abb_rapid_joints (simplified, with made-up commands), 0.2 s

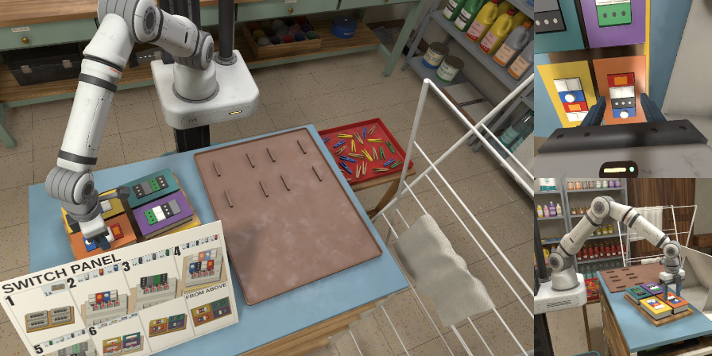R joints 36 42 85 0 52 -137, 557 -364 927, 0 0 -100, 98 19 0, 62. Torso joints 505. Base. Camera 1052 -190 1779, -51 28 -81, 35 93 10
MoveAbsJ [36.3,42.5,84.9,0.1,52.4,-137.0], v10, fine, tool0;
g_MoveTo 61.9;
Set_torso [504.7];
Set_base [0.0,0.0,0.0];

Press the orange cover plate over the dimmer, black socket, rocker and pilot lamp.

MoveAbsJ [36.2,43.4,85.2,0.1,51.2,-136.9], v50, fine, tool0;
Set_base [-0.2,0.0,0.0];
